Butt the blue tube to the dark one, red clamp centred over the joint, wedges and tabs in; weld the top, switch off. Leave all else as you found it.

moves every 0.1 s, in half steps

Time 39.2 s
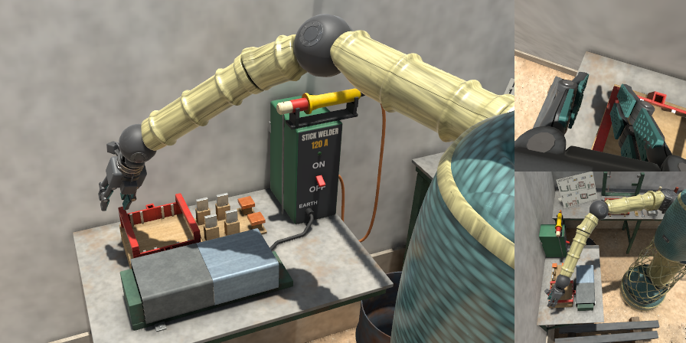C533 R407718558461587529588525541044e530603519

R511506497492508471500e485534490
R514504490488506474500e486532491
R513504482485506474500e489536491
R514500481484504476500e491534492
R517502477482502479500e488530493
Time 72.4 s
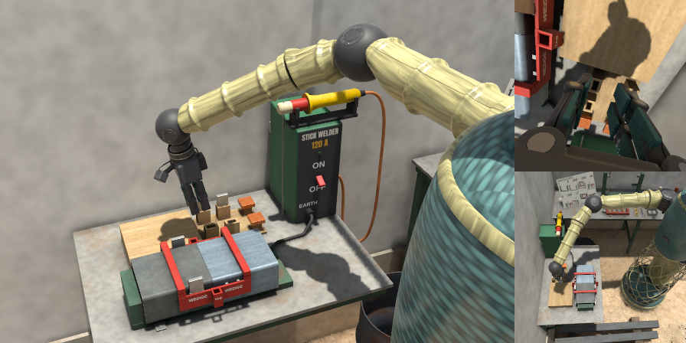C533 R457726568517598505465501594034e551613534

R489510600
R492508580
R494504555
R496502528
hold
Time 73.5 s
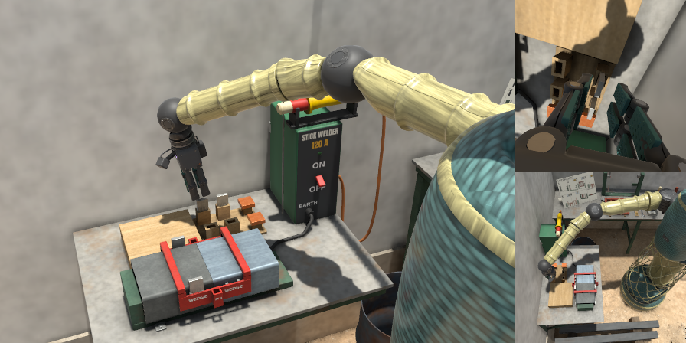C533 R455728584516598506465500594034e544623530

R499538497
R499540497
R499534497
R500520500
hold
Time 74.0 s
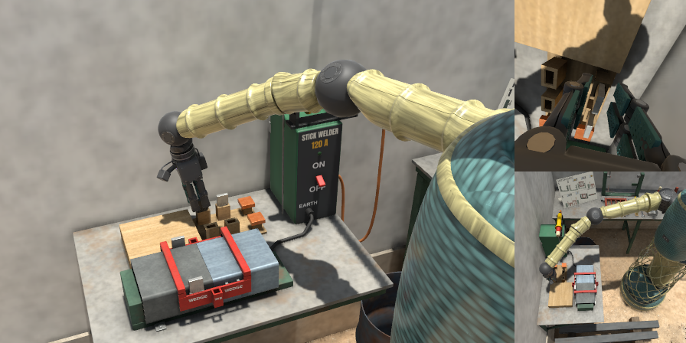C533 R455737584517598506465500594034e541630528

R501502498
R500500500500500500466
hold
hold
hold
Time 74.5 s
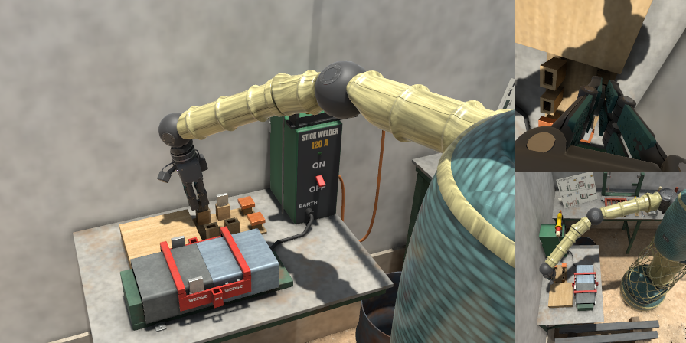C533 R455738584517598506465501594008e541630528

hold
hold
R498484499
R498466499e511480509
R501446498e519464514
R504432493e522450518
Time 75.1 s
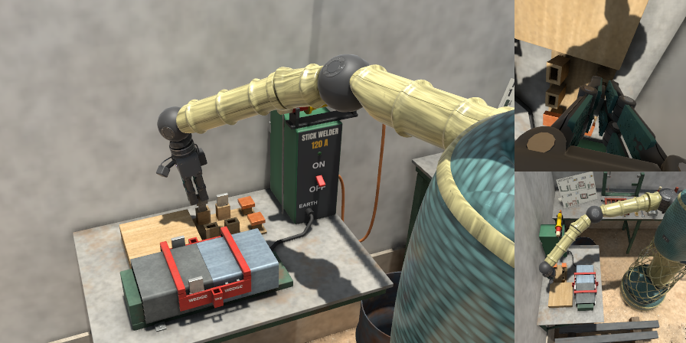C533 R455732584516598506465500594009e544626530

R505418484e529436521
R506414471
R510418457
R515424443
R521448426e544438516
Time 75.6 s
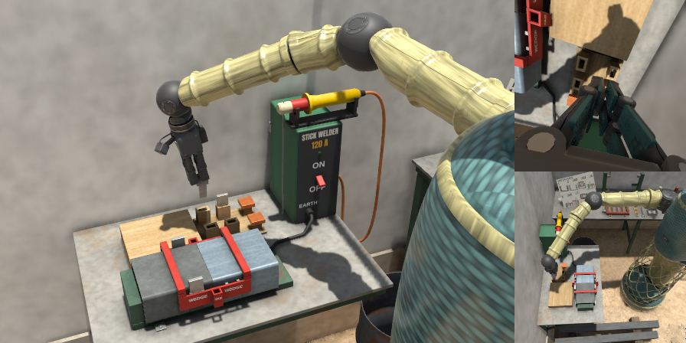C533 R458710575516598507465500594009e553605535

R525472412
R527490404
R528498399e531466507
R528500395e527470505
R531500394e519472503
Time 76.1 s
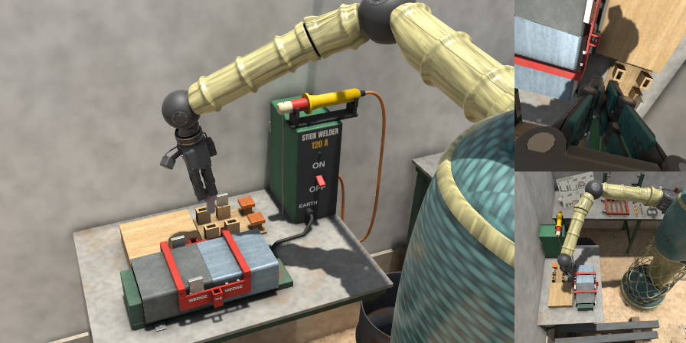C533 R465707549516598507465500594009e562593538

R530500396498500499500e514470500
R530500396e508474498
R528500395e505476496
R528500395e500482496
R530502396
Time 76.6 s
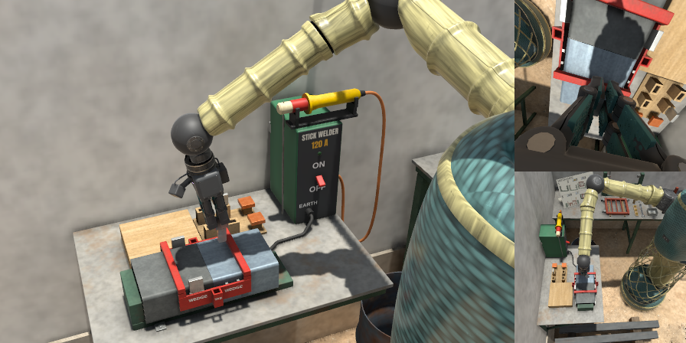C533 R474707521516598507465500594009e565586537

R526502403
R520516423e487498494
R515530446
R509534470
R504526486
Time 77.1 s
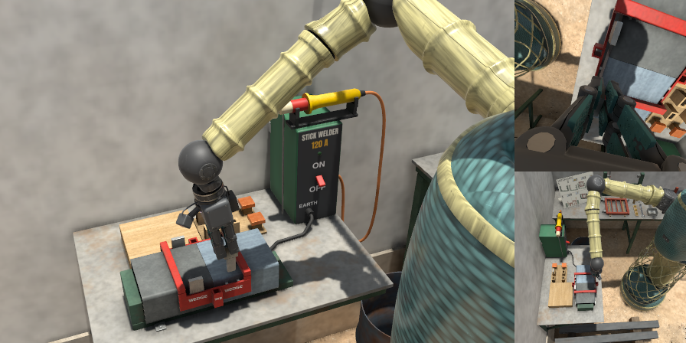C533 R479712503517598506465500594009e561586535

R501512494
hold
hold
hold
R500500500
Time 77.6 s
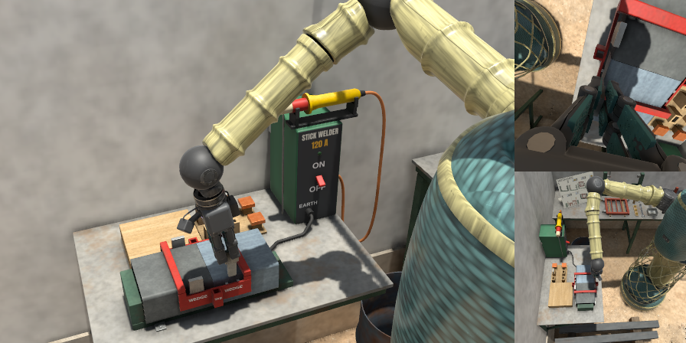C533 R479714502517598506465500594009e560586535

R499504502
R499506502
R499508502
R500510500
R500510500
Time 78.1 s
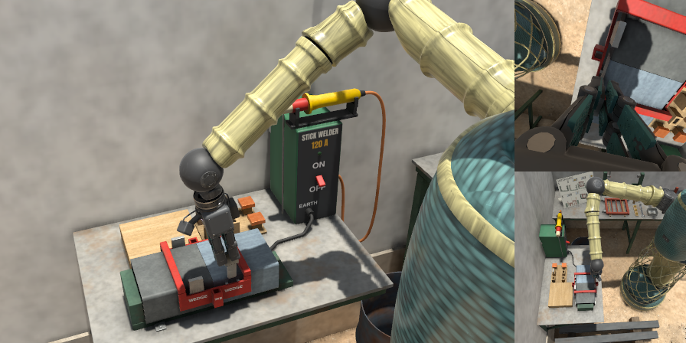C533 R479716503517598506465501594009e560587535

R500510500
R501510498
R501510498e502512504
R500510500
R500510500
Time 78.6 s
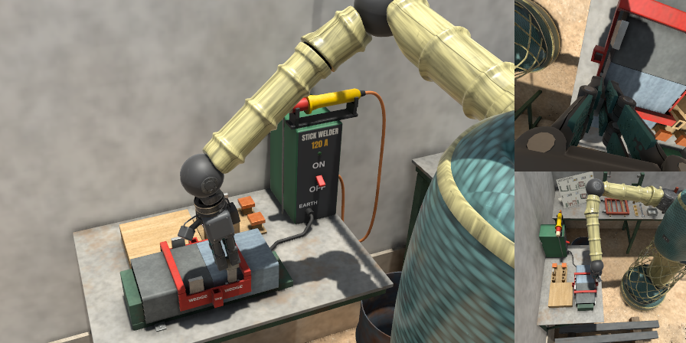C533 R479719503517598506465500594009e559590535

R500508500
R501508498
R501510498
R501510498
R500510500
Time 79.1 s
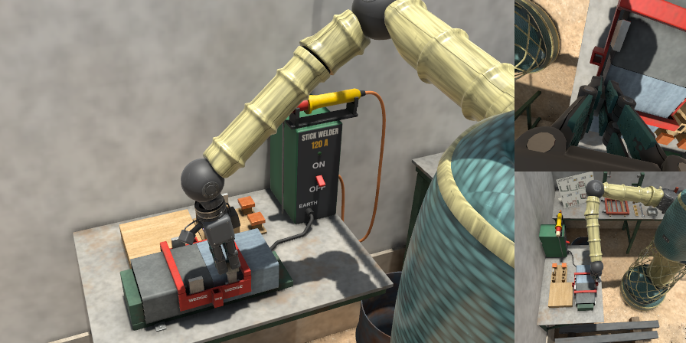C533 R479722503516598506465500594009e558591535

R500510500
R500510500
R500510500
R500510500
R500510500
